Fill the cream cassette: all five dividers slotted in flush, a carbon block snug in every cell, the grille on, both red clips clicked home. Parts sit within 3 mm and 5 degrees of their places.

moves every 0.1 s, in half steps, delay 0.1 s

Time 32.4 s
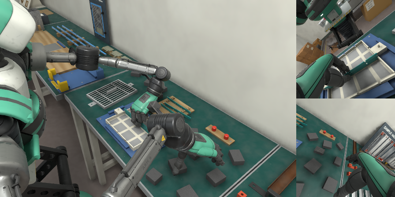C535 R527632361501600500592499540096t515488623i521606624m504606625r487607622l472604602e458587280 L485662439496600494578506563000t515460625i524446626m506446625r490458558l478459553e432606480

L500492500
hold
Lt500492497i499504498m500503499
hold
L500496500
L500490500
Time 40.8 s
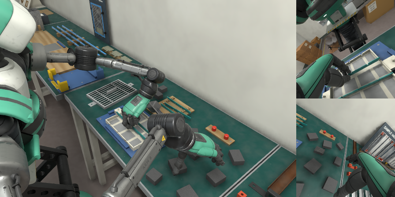C535 R527632362501600500592499540096t515488623i521606624m504606625r487607622l472604602e458587280 L477658432494600500576505565000t515460625i524447626m507446625r490458557l479459552e430608483

L497506500501498498500
L497508500
L500510500
L500510500
L500512500e500498500
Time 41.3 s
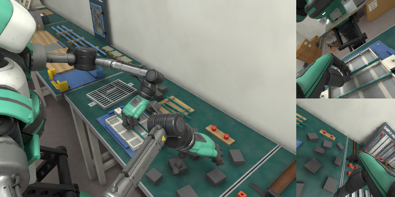C535 R527632362501600500592499540096t515488623i521606624m504606625r487607622l472604602e458587280 L477660432494600501575504566000t515460625i524447626m507446625r490458557l479459552e429609483

L500512500
L500508500
hold
hold
hold
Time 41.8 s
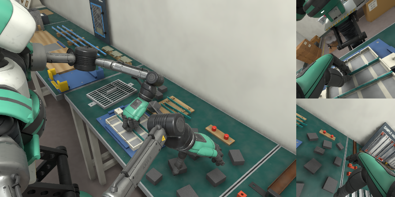C535 R527632361501600500592499540096t515488623i521606624m504606625r487607622l472604602e458587280 L477662432494600501575504566000t515460625i524447626m507446625r490458557l479459552e429609483

Lt501496499i500502499m500502500
Lt500499500i500501500m500501500
Lt500501500i500499500m500499500
Lt500502500i499498500m500498499
Lt500502500i499497500m500497500
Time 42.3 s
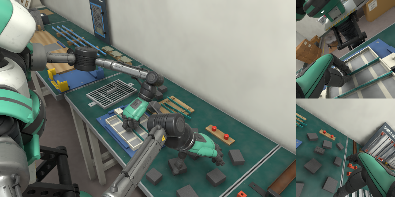C535 R527632362501600500592499540096t515488623i521606624m504606625r487607622l472604602e458587280 L477662432495600501575504566002t515462625i524446626m507445626r490458557l479459552e429609483

L500496500t500503500i500497500m500497500
L500478500t500506500i500493500m500494500r500502502l500501502
L504456505500496500500m500496500r500501504l500501503
L520448517498476499500
L538454530498452499500t500501499m499499500r500500502
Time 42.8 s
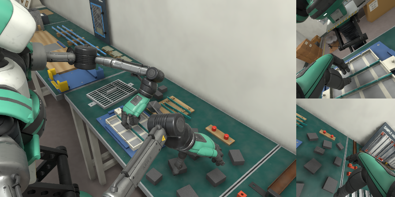C535 R527632361501600500592499540096t515488623i521606624m504606625r487607622l472604602e458587280 L478657433495600500574504567014t515468625i523439626m507439625r490459560l478460554e429608484

L549470541498432499500i500500499r500500502l500500502
L554484544498422499500r500500502e471492536
L551494542497418500500r500500502e466496540
L549496538498416499500r500500502l501500502
L544498535498416499500r500500502
